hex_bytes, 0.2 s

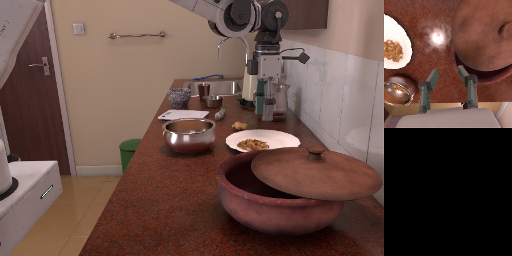R 183 242 884, -3 100 0, 10 0 -99, 52. Base. Camera 452, -1 30 95, 100 4 0

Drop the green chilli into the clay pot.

72057385B80080B7EB9D5800800800
